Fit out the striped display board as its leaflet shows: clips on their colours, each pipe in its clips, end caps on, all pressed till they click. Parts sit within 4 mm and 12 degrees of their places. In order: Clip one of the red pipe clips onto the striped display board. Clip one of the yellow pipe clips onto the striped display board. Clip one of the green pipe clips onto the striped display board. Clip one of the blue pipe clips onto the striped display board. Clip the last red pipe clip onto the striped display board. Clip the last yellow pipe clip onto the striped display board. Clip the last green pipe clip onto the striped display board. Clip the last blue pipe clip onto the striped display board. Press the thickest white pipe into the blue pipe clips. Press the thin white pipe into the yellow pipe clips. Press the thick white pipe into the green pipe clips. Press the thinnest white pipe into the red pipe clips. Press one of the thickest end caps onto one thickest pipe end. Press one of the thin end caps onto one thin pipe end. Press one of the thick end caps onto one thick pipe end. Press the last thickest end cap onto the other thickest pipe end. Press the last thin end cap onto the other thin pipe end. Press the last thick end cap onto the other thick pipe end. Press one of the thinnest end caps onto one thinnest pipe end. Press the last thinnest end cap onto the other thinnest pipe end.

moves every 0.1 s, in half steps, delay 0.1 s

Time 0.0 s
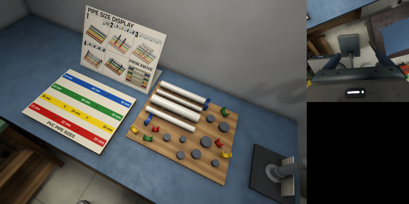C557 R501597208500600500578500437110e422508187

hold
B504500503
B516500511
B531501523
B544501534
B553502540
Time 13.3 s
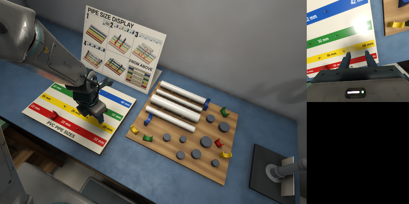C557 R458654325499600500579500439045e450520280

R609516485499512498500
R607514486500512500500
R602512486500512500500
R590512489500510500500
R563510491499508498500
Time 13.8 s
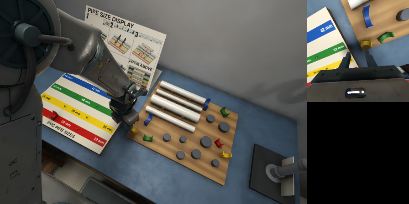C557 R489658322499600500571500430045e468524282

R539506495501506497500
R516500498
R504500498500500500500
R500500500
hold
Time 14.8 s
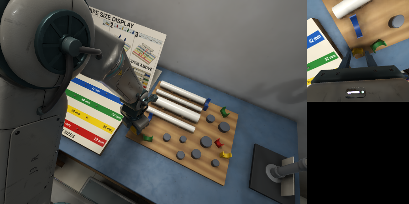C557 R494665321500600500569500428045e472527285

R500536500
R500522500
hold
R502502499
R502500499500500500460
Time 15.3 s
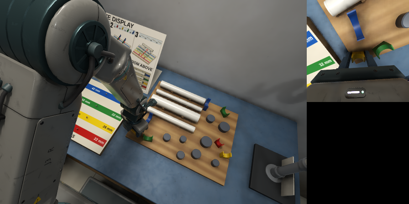C557 R493671321500600500569500428045e475532291

R500500500500500500460
R500500500500500500460
R500500500500500500490
R500498500500500500490
R498482501500500500490
R496460502500502500500
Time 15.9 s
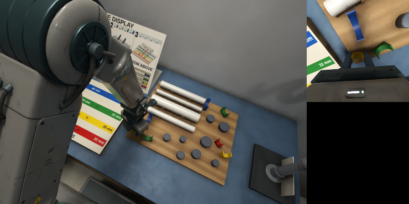C557 R494671321500600500569500428035e475532291

R483450505500508500500
R465454510500516500500
R443472519500524500500
R426490524500532500500
R417500525498536501500
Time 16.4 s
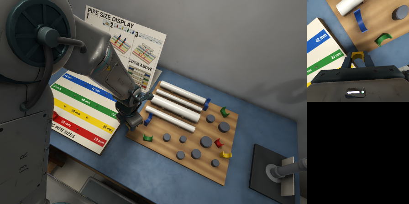C557 R486661323500600500561500421035e466525286

R416502526498536501500
R416502528500536500500
R416502528503536501500
R418502527501536502500
R417502525500536500500
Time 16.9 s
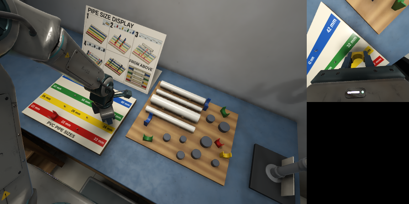C557 R462661331500600500528500404035e446526290

R416502526500536500500
R414502527500536500500
R416502528501536502500
R418502527501536502500
R417502525500538500500
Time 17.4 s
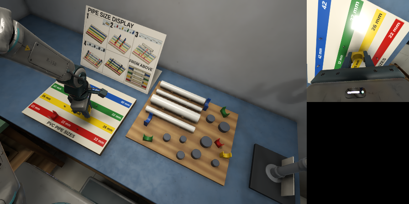C557 R439662338499600500494500400035e429530292

R417500525500538500500
R419502525500534500500
R425502522501532502500
R443500519501526502500
R462500513500516500500
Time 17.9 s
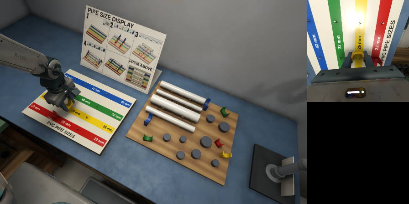C557 R418663345499600500462499408035e414535291

R481500506500508500500
hold
hold
hold
R500506500
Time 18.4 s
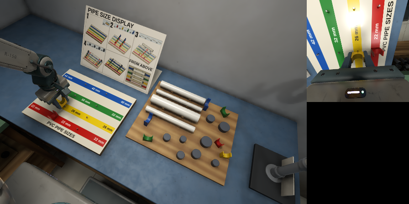C557 R415663346499600500457499410035e412535291

R502512499
R502512499501502497500
R502508499
R500508500500500500500
R501510502
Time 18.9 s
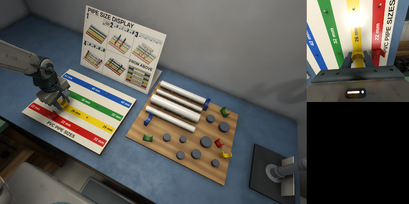C557 R415665346500600500456500410035e411537292

R501514502
R500516500
R502518499
R502518499
R502520499
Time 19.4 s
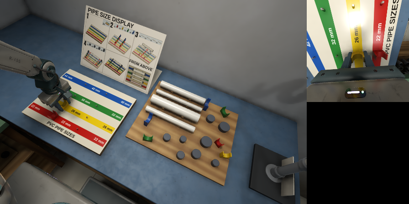C557 R415668346499600500456500410035e411539294

R500516500
R500506500
R500498500
R500496500
hold
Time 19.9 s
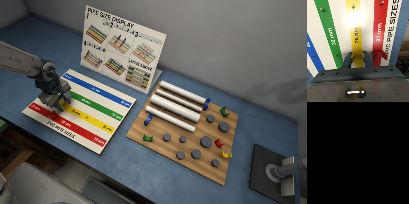C557 R415668346500600500456500410035e411538293

hold
R500500500
hold
hold
hold
R500500500500500500510
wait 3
R502490499
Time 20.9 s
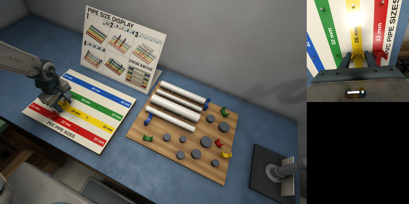C557 R415668346500600500456500410045e411538294

R502468499
R507444497
R523428493500498500500
R543432484500496500500
R570458475500494500500
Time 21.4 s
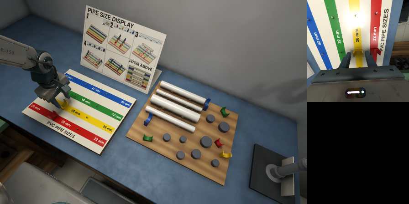C557 R418655345500600500457500410045e413532288

R590486467500494500484
R600502465500492500500
R602506464499492498500
R601508462499492498500
R601510462500492500500
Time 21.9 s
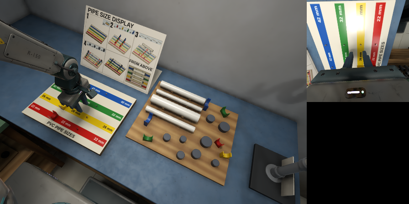C557 R446653335500600500464500407029e430524284

R601510462500492500500
R602510464500492500500
R601510462499492498500
R601508462499492498500
R599508463500492500500
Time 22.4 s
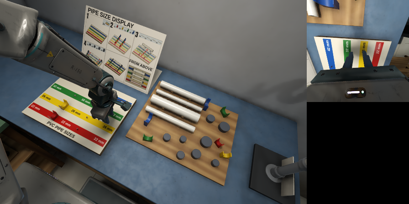C557 R473656325500600500472500404029e447523285

R602510464500492500500
R603510462499492498500
R599508463499492498500
R592508466500492500500
R581508471500494500500
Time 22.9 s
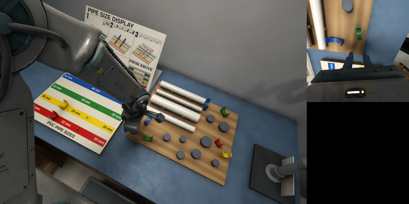C557 R497658316500600500478500402029e461524285

R560506477500496500500
R535502485
R515500494499498498500
hold
hold
